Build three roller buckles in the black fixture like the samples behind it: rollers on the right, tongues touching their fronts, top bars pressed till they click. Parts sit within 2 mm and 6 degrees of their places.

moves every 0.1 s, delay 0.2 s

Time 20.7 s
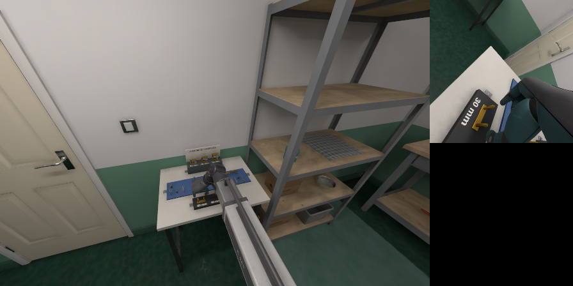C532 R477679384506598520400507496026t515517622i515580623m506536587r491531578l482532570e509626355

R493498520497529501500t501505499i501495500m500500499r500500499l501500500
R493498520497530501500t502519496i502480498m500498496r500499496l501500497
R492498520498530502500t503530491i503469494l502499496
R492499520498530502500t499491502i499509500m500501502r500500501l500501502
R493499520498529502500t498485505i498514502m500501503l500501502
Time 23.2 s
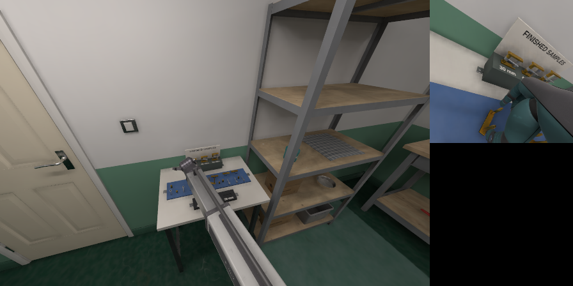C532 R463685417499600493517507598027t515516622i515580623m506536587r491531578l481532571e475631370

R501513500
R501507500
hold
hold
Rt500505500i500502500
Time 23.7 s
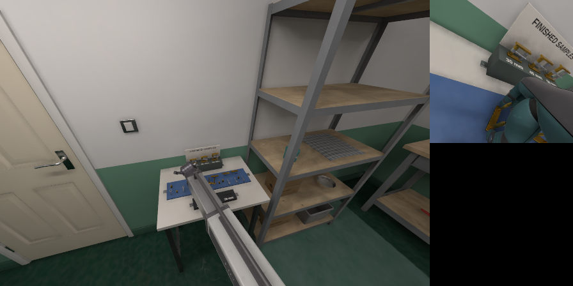C532 R464690417499600493517507598027t515516622i515580623m506536587r491531578l481532571e475636370

Rt500507500i500500499
Ri500500499
Rt500504500i500498500
Rt500503499i500495500
Rt500503499i500493500
Rt500499500i500499500
Rt500504499i500496500m500500499r500500498l501500499
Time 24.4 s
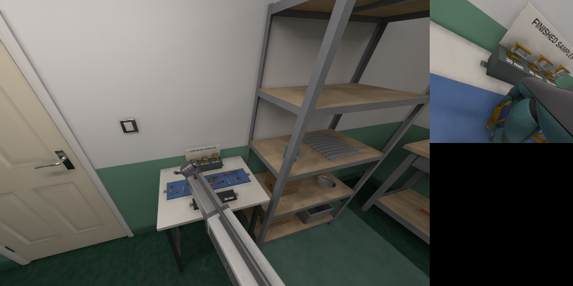C532 R464690417499600493517507598019t515523622i515579623m506536586r491531578l481532571e475636370

Rm500499496r500499496l502500497
Rt500505499m500498496r500499496l502499496
Ri500496500m500498496r500499496l501499497
Rm500499496r500499496l501500497
Rr500499496
R501495500
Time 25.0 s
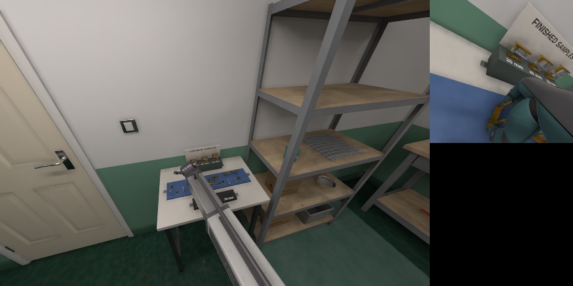C532 R464690417499600493517507598017t515523622i515577623m506534582r491530574l482531566e475636370

R501484500500499500500
R504476497500493499500
R510475492500484497500
R515481488501477496500
R517490486501475496500
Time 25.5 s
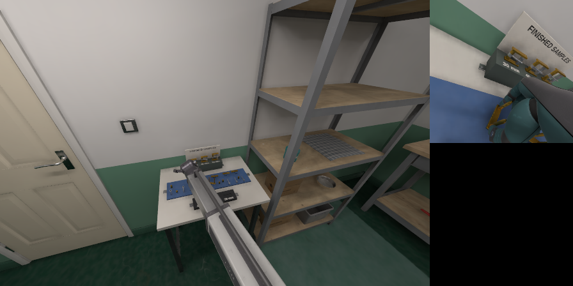C532 R465683416501600493510507599017t515523622i515577623m506534580r492530572l483531564e478629368

R517497485501474496500
R518500485502473496500
R518501485502473496500
R519501485503472496500
R518501485503473496500
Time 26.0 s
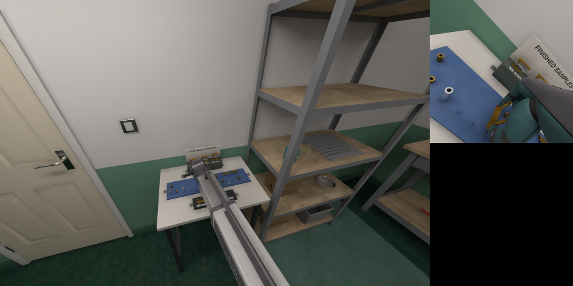C532 R472680409510600498469505595017t515523622i515577623m506534580r492530572l483531564e490627362

R519501485503473497500
R518501485503472497500
R519501485504472498500
R519502484504472498500
R519502484504473498500
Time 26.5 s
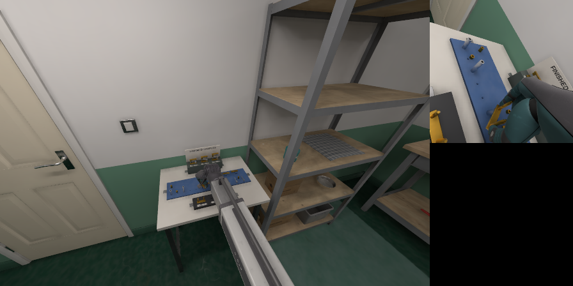C532 R482680400514598512423503564017t515523622i515577623m506534580r492530572l483531564e509629355

R519501485504473499500
R520501485503472499500
R520502485503472500500
R520502485504473500500
R520503485504473501500
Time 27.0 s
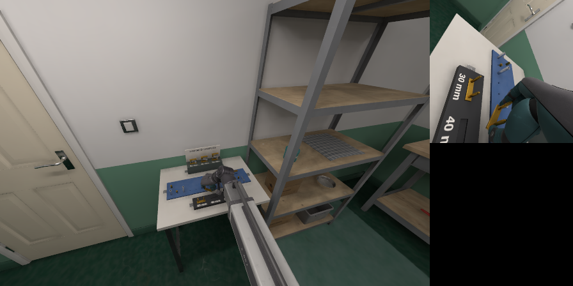C532 R491681392506596526402501519017t515523622i515577623m506534579r492530572l483531564e523630353

R519505486503473501500
R516508489502478501500
R511513493501486500500
R506513497500492500500
R502508499
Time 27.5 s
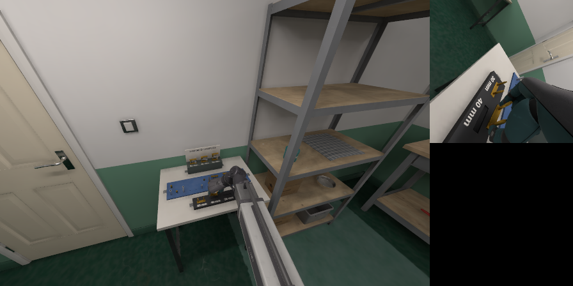C532 R500683385490594533403499475017t515523622i515577623m506534579r492530572l483531564e533634355

R501502500
hold
hold
R501501501500500501500
R501502501500500502500
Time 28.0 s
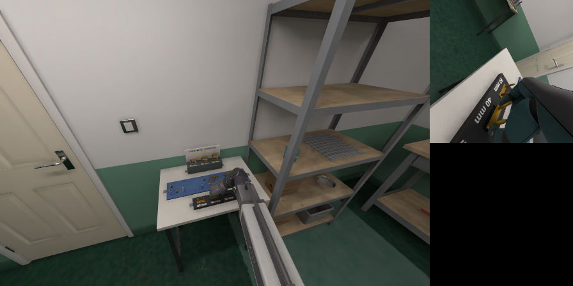C532 R500686385489594532404499471017t515523622i515577623m506534579r492530572l483531564e534635355

R501504501500500502500
R501504500
R502503501
R503501501500500499500
R502501501501502496500
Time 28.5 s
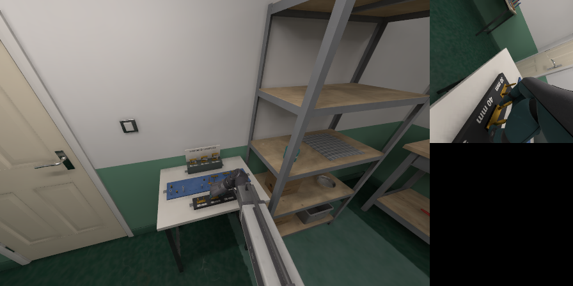C532 R500688385487594533404497471017t515523622i515577623m506534579r492530572l483531564e535637355

R499501500502503493500
R499501498501502494500
R500500497498501496500
R500499500493500497500
R499499503487500497500
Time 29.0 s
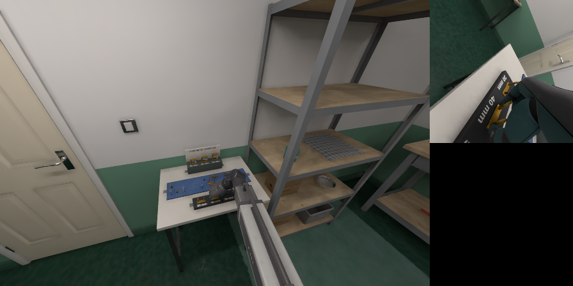C532 R501688384496594533404505474017t515524622i515578623m506534579r492530572l483531564e531636354

R499499505484500496500
R500500506484500496500
R500501506485500496500
R499501505488500497500
R500500503493500498500
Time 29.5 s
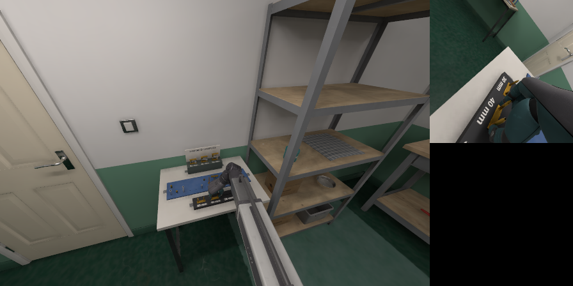C532 R500688385502599511404505472017t515524622i515578623m506534579r492530572l483531564e529634365

R501500502
hold
hold
Rt500502500i500496500m500500499r500500498l501500500
Rt500501500i500499500r500500499l501500500
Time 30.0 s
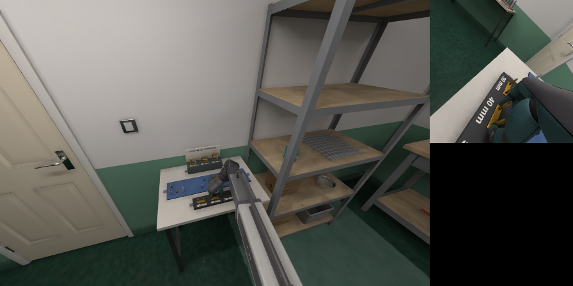C532 R500689386505600502404505472017t515524622i515577623m506534579r492530572l483531564e527635372

Rt500500499i500501500m500500501r500500501l500500501
Rt500499500m500500501r500500501l500500501
Ri500501500
Rt500499500i500501500r500500499
Rt500497500i500503500
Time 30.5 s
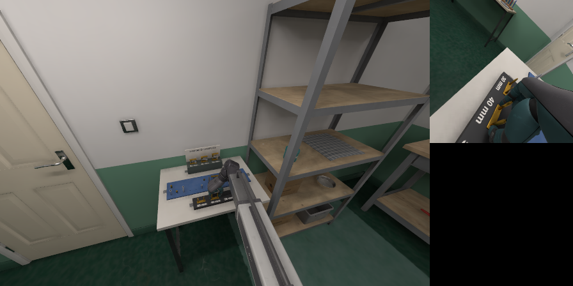C532 R500689386504600502404505472019t515522622i515579623m506534580r492530573l482531564e527635372

Rt500492500i500505500m500501502r500500501l500501502
Ri500504500m500501503r500501503
Ri500501500m500501505l500500504
R500498501t500497500i500499500m500501505r500501503l500500504
R499492507500502500500m500501503r499501503l500501504
R498485516500505500500t501501500i500501500m500501502
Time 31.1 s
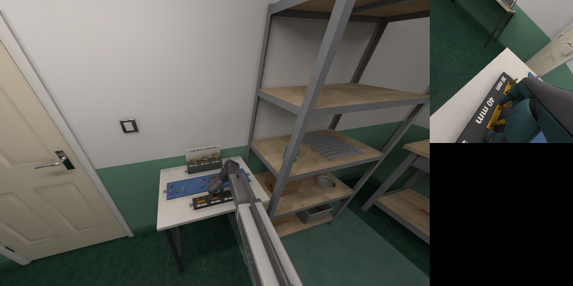C532 R500689386504600502404505472030t515514622i515583623m506535584r492531575l482531567e527635372

R495483531500510500500i500497500
R492483545500515499500t500504500i500495500r500500499
R491484552500517499500t501514498i501484500m500499497r500499496l501500498
R491484551500517499500t500501500i499500500m500500501r500500499l500500501
R493487542500514500500t500507499i500494499m500500499r500500499l501500500
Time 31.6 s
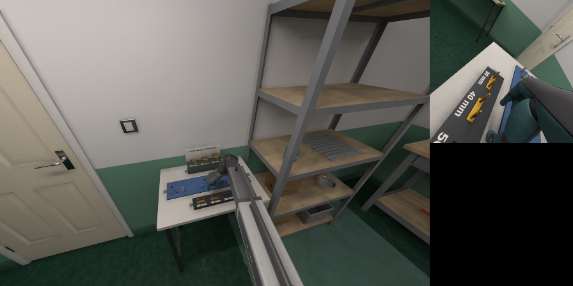C532 R497681401506600501401506488026t515516622i515579623m507536586r491532578l482532570e524627385

R494490532500511500500t499493501i499507500m500501502r500500501l500500502
R497494518501506500500i500505500
hold
Rt500498500
hold
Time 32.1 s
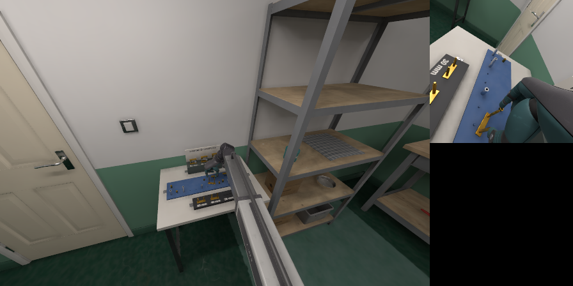C532 R494676417507600499401507507026t515517622i515579623m507536587r491531578l481532570e522624395

R501501500
R501508500
R502516500
R502520501
R501520500
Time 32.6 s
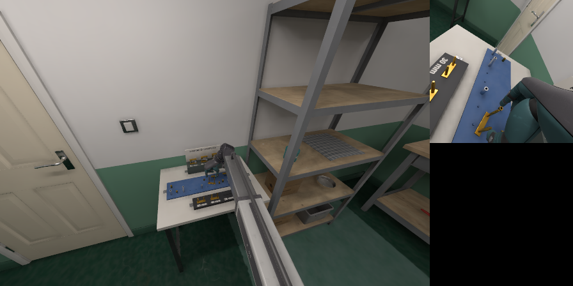C532 R494678417507600499401507507027t515516622i515580623m507537587r491531578l481532570e522627395

R501518500
R501514500
R501508500
R501502500
hold
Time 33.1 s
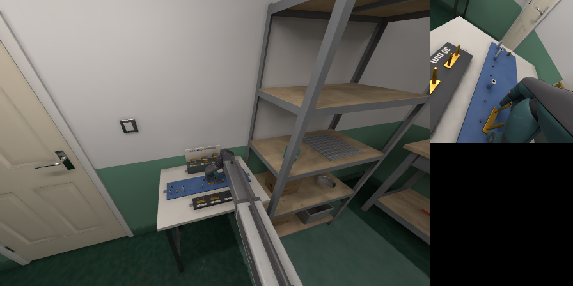C532 R494688417507600499401507507027t515516622i515580623m507537587r491531578l481532570e522634395

Rt500504500i500502500
Rt500505500i500501500
hold
hold
hold
hold
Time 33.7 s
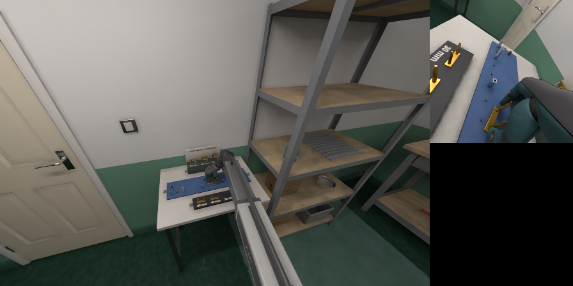C532 R494688417507600499401507507023t515520622i515581623m507537587r491531578l481532570e522634394

Rm500499499r500500499l501501500
Rt500501499i500498500m500498496r500499496l501500497
Rm500498496l502499497
Rt500502499i500498500m500498496r500499496l501499496
Rm500499496r500499496l501500497
Ri500499500r500499496
Rm500500497r500499496l501500499
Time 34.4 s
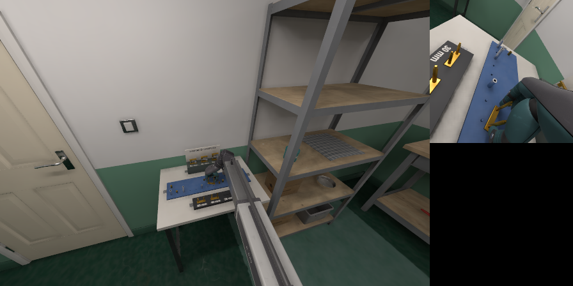C532 R494688417507600499401507507019t515522621i515578623m507534582r491530574l482531566e522634394

Rt500501500r500500497
Ri500499500l501500500
Rt500502500
hold
Ri500498500
hold
R502493500
R503482499
R511478490504497501500
R524484475509491502500
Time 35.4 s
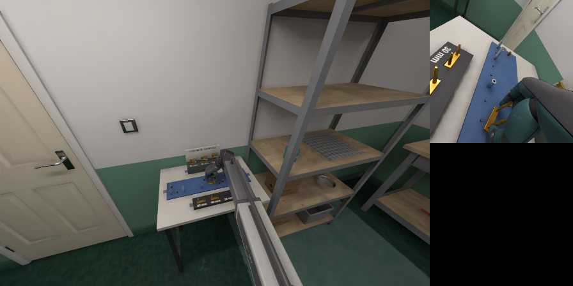C532 R494684417507600499401507507018t515522621i515578623m507534579r492530571l483531563e522631394

R535491464512487503500
R539498460513485504500
R541503459513485505500
R541505459513485505500
R535507466511487504500
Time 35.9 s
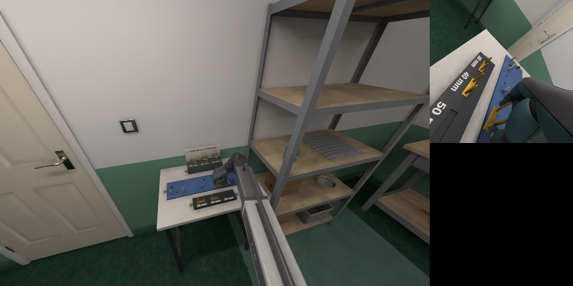C532 R510680400498598521401501487018t515522621i515578623m507534579r492530571l483531563e539629372

R525509476507490503500
R514509488503494502500
hold
R502502500
R501500500
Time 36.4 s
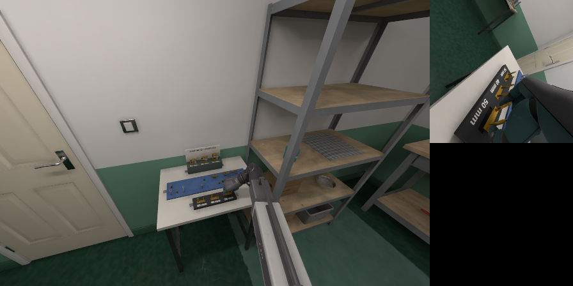C532 R521683390489594533404498472018t515522621i515578623m507534579r492530571l483531563e551633360

hold
R500501500500499501500
R500503501502496503500
R501505501503495503500
R501505501
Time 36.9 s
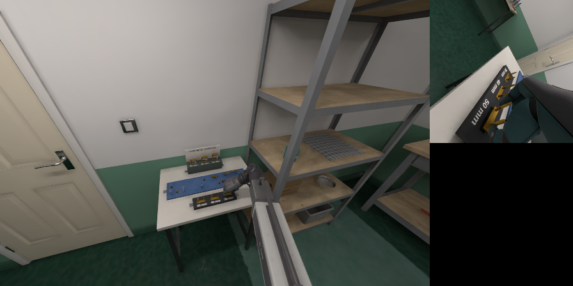C532 R521684390487593533405497470018t515522621i515578623m507534579r492530571l483531563e551634360

R502503501
R503501501
R503501501500501498500
R500502500502502494500
R497501499502502493500
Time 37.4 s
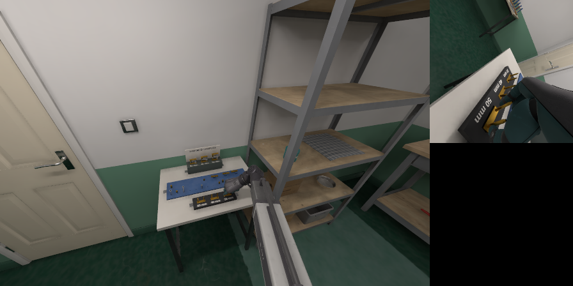C532 R521685390485593534406496467018t515522621i515578623m507534579r492530571l483531563e552636361

R498500497500502495500
R500500499495501497500
R500500503489500497500
R499500506485500496500
R498499507484500496500t501502500
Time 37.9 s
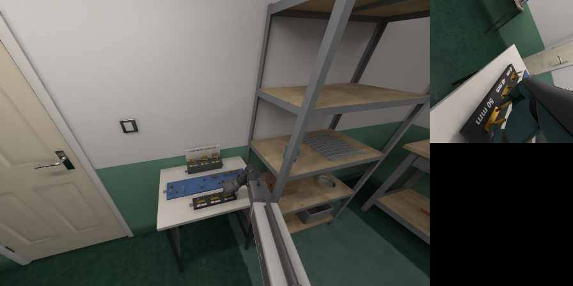C532 R521686389495596529405504470018t515523621i515578623m507534579r492530571l483531563e548634362

R499500507485500496500i500499500
R499501507486500497500
R499501505490500498500
R500500503t500502500i500498500
hold
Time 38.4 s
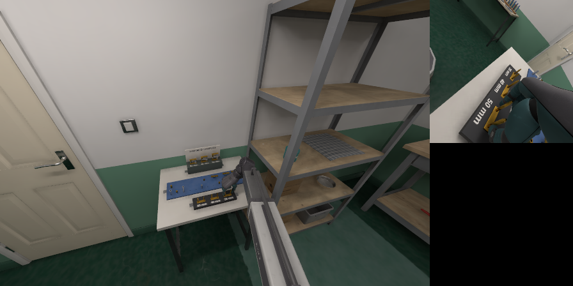C532 R520686392501600504405502468018t515523621i515578623m507534579r492530571l483531563e545633377

R501500500500500500500
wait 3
Rt500501500i500499500r500500499
Rt500499500i500501500r500500501l501500500
Rr499500500l499500500
Rt500499500i500501500r500500499l499500500
Rt500498500i500502500r500500499l501500500
Rt500497500i500503500l501500500
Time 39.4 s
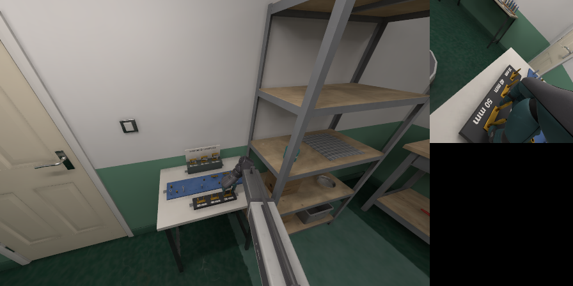C532 R520686392501600504405503469022t515520622i515581623m507534579r492530571l482531563e545633377

Ri500501500
hold
Ri500498500
R500499501i500498500
R500492501i500497500
R501484500501500500500
R501477499503500501500t500497500i499501500m500501503r500500502l500501502
R501474499503500501500t500496500r500501503
R501476500502500501500t500495500i500502500m500501503r500501503l500500504
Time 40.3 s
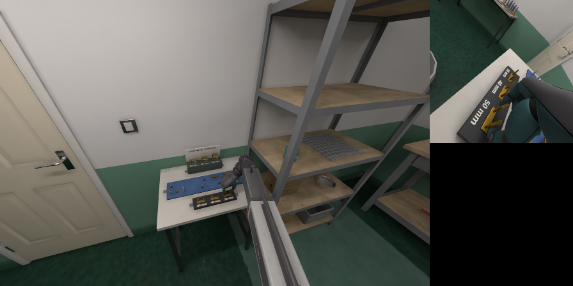C532 R520682392501600505405503469022t515519622i515578623m507534579r492530571l482531563e545628376

R501482501502500501500i500502500m500501503r500501503l500500504
R501490501i500502500m500501503l500501504
Rm500501503r500500502
Ri500501500r500500502l500501502
Rm499501502
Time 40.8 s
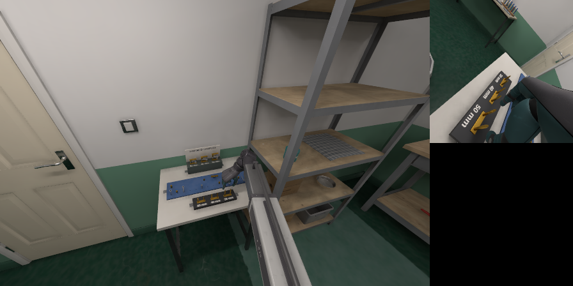C532 R520672392500600509405503469029t515514622i515581623m507536584r492531576l482532568e545622375

Rt500499500i500501500l500500501
Rt500497501i500504500m500500501
Rt500490501i500511498
Rt500483501i500517497
Rt500481500i500517496l501500501
hold
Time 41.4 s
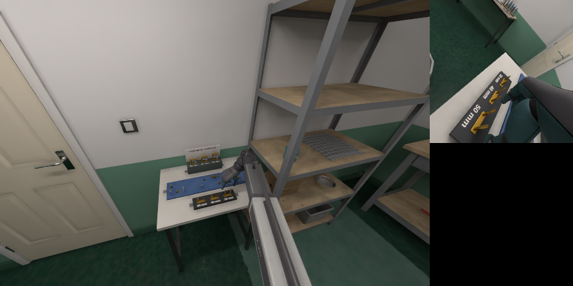C532 R520673392500600509405503469046t515503623i515593622m506536586r492531578l482532570e545622375

hold
hold
hold
R492504509499504500500t500501500i500498501
R482508518499508500500t500505500i500495502
R473512526498512500500t500508499i500493502
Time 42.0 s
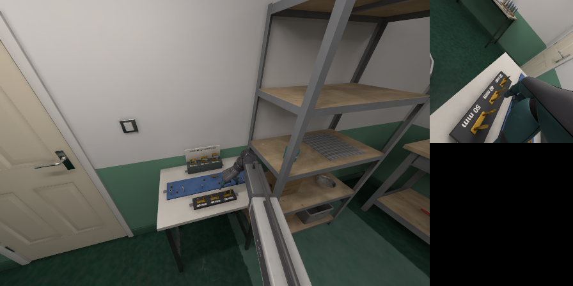C532 R520673392500600508405503469064t515490623i515603619m506536586r492531578l482532571e544622376

R468513531498514501500t500510499i500491502
R465514534499515501500t501509499i500491500
R464515534499515501500t501509495i500491495
R464515533499515501500t500510488i500491490
R464514534499516501500t500509487i501491486
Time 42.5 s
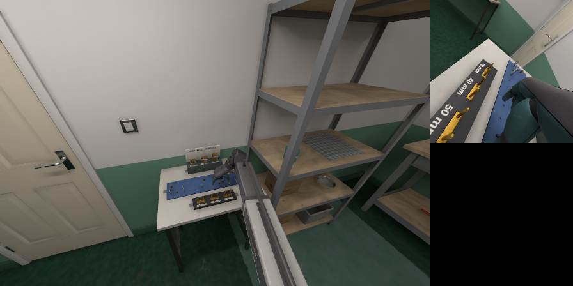C532 R506679405502600505401502489047t515502622i515592621m506536586r492531578l482532571e534627385

R465514533499516502500t501510490i502491489
R466514532499515502500t501510494i501490494
R472512527499512502500t501510496i501490498
R479508521500509501500t501510497i501490499
R489504512501506501500t501510499i501495500
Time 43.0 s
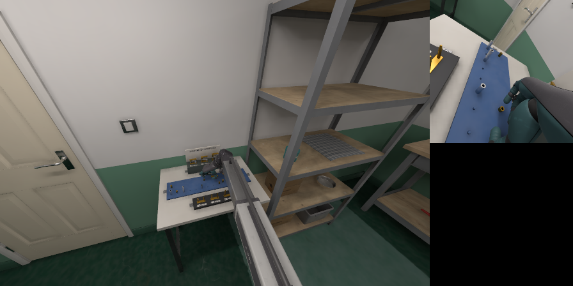C532 R485687423501600499402501518021t516520606i517575606m506536586r492531578l482532571e516635399

Rt501507499i501495499
R500500500t500500499i500496500
Rt500499500
Rt500501500
Rt500499500i500499499
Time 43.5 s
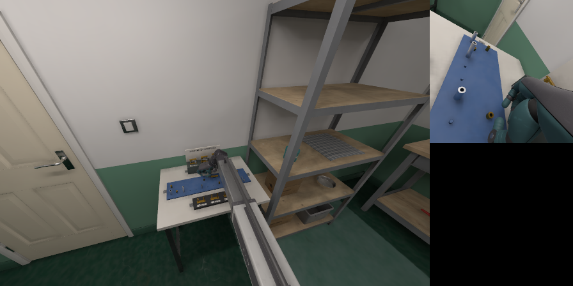C532 R481689427500600500403500525006t518529604i518565605m507536586r492531578l482532571e513637400

R501502499t500502499i501496498m500500499r500500498l500500499
R501508497t500501500i500499500m500500501r500500499l500501500
R500512495t500503499i500498499m500500499r500500499
R500513496t500501501i500502501m500500501r499500500l500500501
R500511498
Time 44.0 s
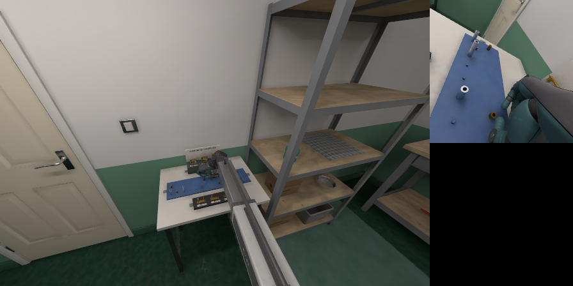C532 R481692426500600500403500525003t518531604i518562604m507536586r492531578l482532570e513639398

R501510499
R501508500
hold
hold
Rt500502500i500499501
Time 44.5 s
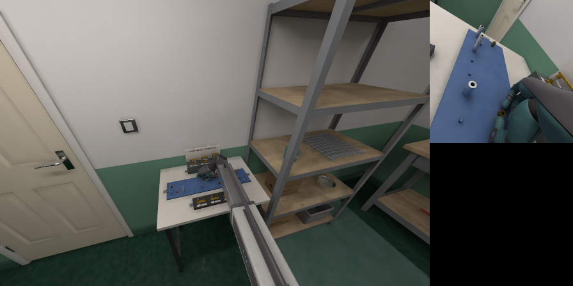C532 R480697426500600500403500525003t517532604i519563604m507536587r491531578l481532570e513643398

Rt500505500i500496500
hold
Ri500496500
Rt500500499i500500501
Ri500498499m500500498r500500498l501500499
Rt501502498i501497499m500498496r501499496l502499496
